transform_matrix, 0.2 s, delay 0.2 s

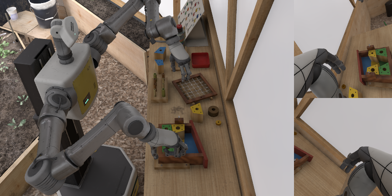R 612 -384 342, 0 1 -100, 94 34 0, 66, tips 12 10 134, 25 92 135, 7 92 135, -11 43 71. L 563 104 305, 0 -2 -100, -75 66 -1, 71, tips 12 -8 134, 26 -94 136, 7 -95 135, -11 -43 71. Base. Camera 779 -1051 1268, -23 69 -69, 97 25 -7
right matrix: -0.345 0.939 -0.002 0.612 0.939 0.345 0.006 -0.384 0.006 0.000 -1.000 0.342; gripper: 0.066; thumb: 0.012 0.010 0.134; index: 0.025 0.092 0.135; middle: 0.007 0.092 0.135; ring: -0.011 0.043 0.071
left matrix: -0.660 -0.751 0.002 0.563 -0.751 0.660 -0.017 0.104 0.011 -0.013 -1.000 0.305; gripper: 0.071; thumb: 0.012 -0.008 0.134; index: 0.026 -0.094 0.136; middle: 0.007 -0.095 0.135; ring: -0.011 -0.043 0.071
base: 0.000 0.000 0.000

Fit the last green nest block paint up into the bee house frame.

right matrix: -0.345 0.939 -0.002 0.612 0.939 0.345 0.003 -0.383 0.003 -0.001 -1.000 0.342; ring: -0.011 0.044 0.071
left matrix: -0.345 -0.939 -0.003 0.565 -0.939 0.345 -0.008 0.226 0.009 0.000 -1.000 0.303; gripper: 0.070; thumb: 0.011 -0.007 0.134; ring: -0.011 -0.044 0.071
